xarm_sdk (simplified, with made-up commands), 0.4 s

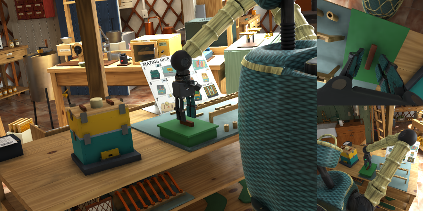R 576 -14 108, 0 0 -100, 4 100 0, 42. Base. Camera -737 1053 654, 78 -56 -28, -60 -79 -10
arm.set_servo_cartesian([576.3, -13.6, 108.5, -179.8, 0.0, 178.0])
arm.set_gripper_position(322)
base.move(0.0, 0.0, 0.0)

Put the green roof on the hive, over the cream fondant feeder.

arm.set_servo_cartesian([576.1, -12.7, 85.4, -179.9, 0.0, 178.0])
base.move(0.0, 0.1, 0.0)
